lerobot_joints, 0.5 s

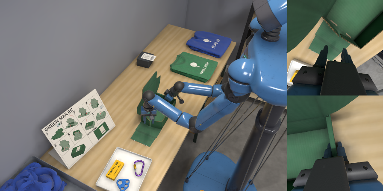R joints -18 5 86 -14 -67 18, 552 -116 806, 46 -8 -88, 1 -100 10, 17. L joints -4 18 88 2 -106 -57, 536 173 885, -1 -3 -100, -88 -47 3, 42. Torso joints 727. Base. Camera 36 1213 2230, 33 -64 -70, -88 -47 1
{"right_j1.pos": -17.6, "right_j2.pos": 5.4, "right_j3.pos": 85.6, "right_j4.pos": -13.7, "right_j5.pos": -66.5, "right_j6.pos": 18.5, "right_grip.pos": 18, "left_j1.pos": -4.4, "left_j2.pos": 17.8, "left_j3.pos": 87.8, "left_j4.pos": 1.9, "left_j5.pos": -106.4, "left_j6.pos": -56.9, "left_grip.pos": 45, "t1.pos": 727.1, "forward.pos": 0.0, "left.pos": 0.0, "turn_left.pos": 0.0}

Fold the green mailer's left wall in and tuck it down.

{"right_j1.pos": -18.5, "right_j2.pos": 5.1, "right_j3.pos": 83.6, "right_j4.pos": -16.1, "right_j5.pos": -63.8, "right_j6.pos": 20.1, "right_grip.pos": 13, "left_j1.pos": 4.4, "left_j2.pos": 17.3, "left_j3.pos": 81.0, "left_j4.pos": 3.9, "left_j5.pos": -99.4, "left_j6.pos": -26.5, "left_grip.pos": 45, "t1.pos": 726.5, "forward.pos": -0.1, "left.pos": 0.0, "turn_left.pos": 0.0}
